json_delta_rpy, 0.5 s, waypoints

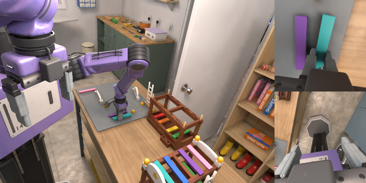R 348 -90 544, 0 0 -100, 0 -100 0, 94. L 175 470 31, 0 0 -100, 83 -55 0, 21. Base. Camera 644 -273 793, -37 76 -54, 87 49 10

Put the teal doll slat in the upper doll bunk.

{"right": {"position": {"x": -0.2, "y": -0.2, "z": 0.1}}, "left": {"position": {"x": 25.5, "y": 36.1, "z": 152.3}, "rotation": {"roll": -0.3, "pitch": 0.1, "yaw": 1.5}, "grip": 0.13}, "base": {"forward": -0.1, "left": 0.0, "turn_left": 0.0}}
